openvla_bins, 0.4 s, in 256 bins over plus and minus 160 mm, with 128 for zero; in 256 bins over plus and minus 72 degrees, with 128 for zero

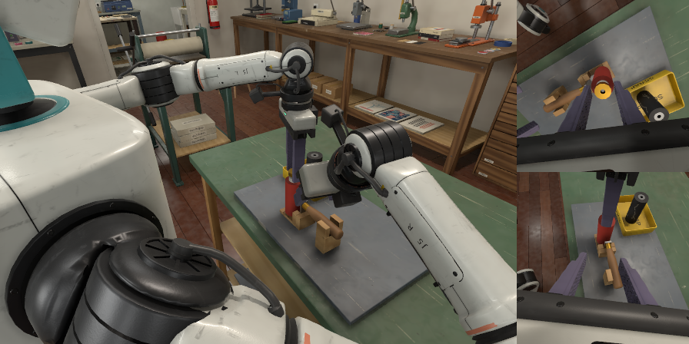R 115 49 610, -11 29 95, 98 -15 16, 60. L 88 -2 734, 4 84 55, -17 -53 83, 42. Base. Camera 550, -4 -84 -54

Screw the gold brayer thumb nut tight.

128 128 128 128 128 128 120 128 128 129 124 56 81 84 128 128 128
